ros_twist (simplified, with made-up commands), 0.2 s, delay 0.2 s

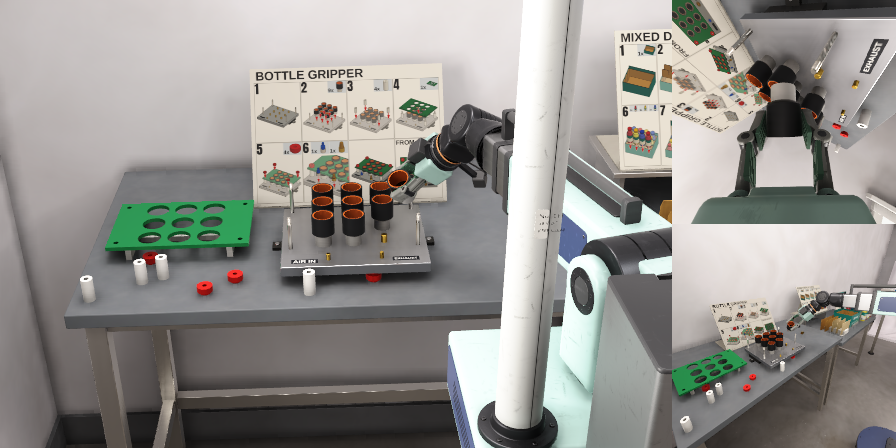R 700 227 166, 55 49 -68, -83 22 -51, 42. Camera -847 385 923, 88 -2 -48, -4 -100 -3

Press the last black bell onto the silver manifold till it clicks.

twist: {linear: {x: 0.002, y: 0.050, z: -0.107}, angular: {x: 0.80, y: 0.63, z: -0.84}}
gripper: {position: 0.032}
